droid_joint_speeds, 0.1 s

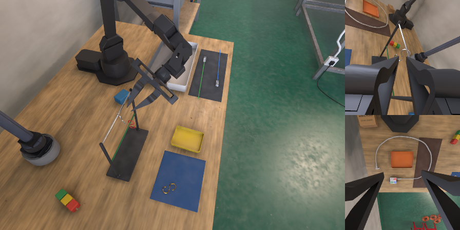R joints -2 -18 90 3 111 -7, 301 -466 1081, -4 5 -100, -11 99 6, 66. L joints 31 12 94 62 86 107, 308 113 989, -51 -72 -47, -83 26 49, 13. Camera 479 -181 1393, -12 59 -80, 97 25 4

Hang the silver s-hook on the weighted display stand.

[0.00, 0.00, 0.00, 0.00, 0.00, 0.00, 0.00, -0.25, -0.07, -0.30, -0.07, 0.38, 0.20, 0.52]
